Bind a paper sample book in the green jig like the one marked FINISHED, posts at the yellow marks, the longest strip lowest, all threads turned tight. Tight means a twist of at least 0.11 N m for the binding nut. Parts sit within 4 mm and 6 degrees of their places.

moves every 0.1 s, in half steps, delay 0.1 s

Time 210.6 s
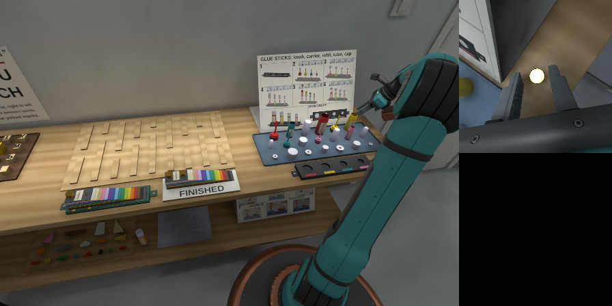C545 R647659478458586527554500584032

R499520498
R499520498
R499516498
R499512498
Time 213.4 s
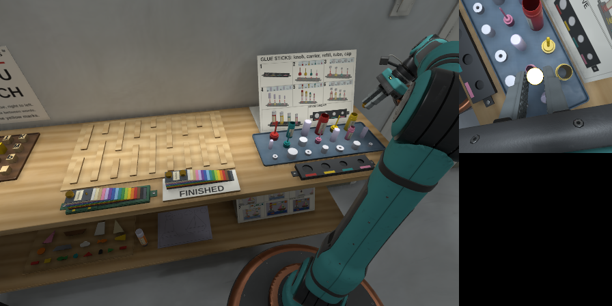C545 R626627443451587500500500600020

R337498449500426502500
R337498449500428502500
R337498451499428502500
R338498449499428502500
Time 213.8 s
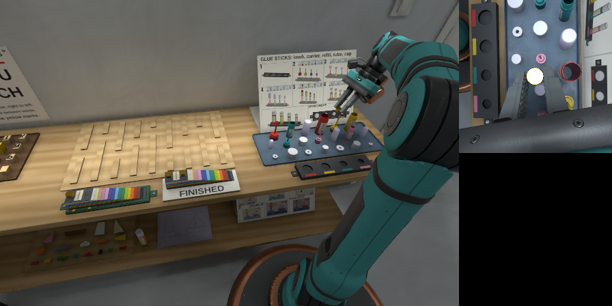C545 R599627435455587479458500591020

R341498451499428502500
R342498451500428500500
R341498453500430500500
R342498451500430503500
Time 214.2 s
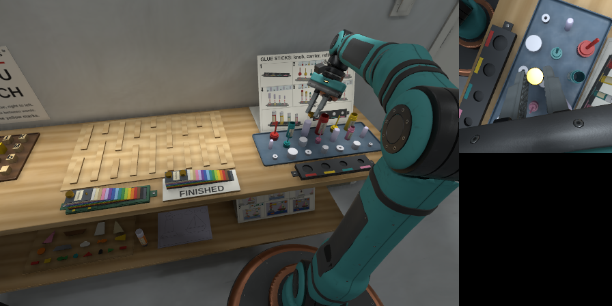C545 R572627426468587462424500565020

R342500451499430503500
R343502452499432503500
R348510453500432500500
R362532458499438502500
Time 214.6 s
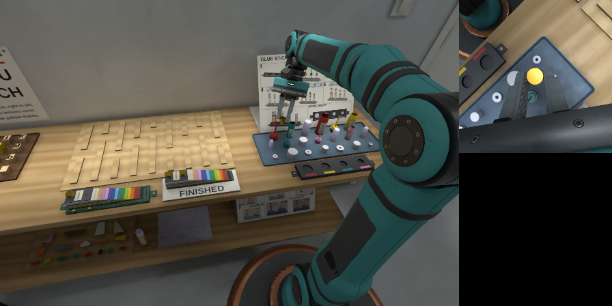C545 R546627419486587453404500529020

R381560465498444502500
R409590477498456502500
R436610485500466502500
R460618492500476502500
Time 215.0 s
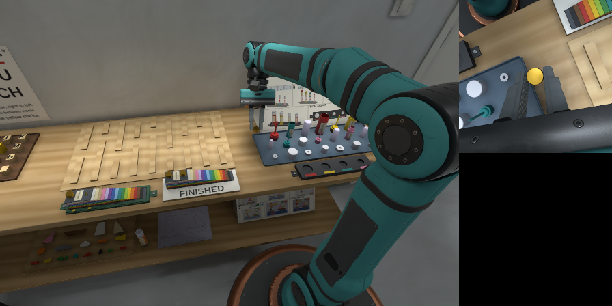C545 R525636413503587450400501495020

R474616496500482502500
R484598498500486500500
R490578500502490500500
R494546499
